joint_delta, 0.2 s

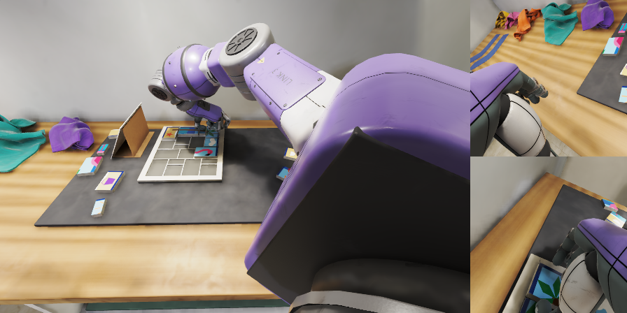R joints -45 132 48 54 88 -97 157, 516 -553 28, 9 -23 -97, -87 -49 3, 31, tips 16 15 108, 16 78 108, 6 44 70, -10 41 63. L joints 121 14 -64 113 57 -115 82, 484 -31 206, 0 0 -100, -100 0 0, 96, tips 15 12 123, 21 -106 124, 4 -106 125, -13 -107 122. Torso joints 313. Base. Head -61 40. Camera 158 -74 404, 38 -67 -64, -87 -49 0

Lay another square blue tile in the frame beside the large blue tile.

R500500500500500500500501t500500500i500500500m500499504r500499502 B500500500
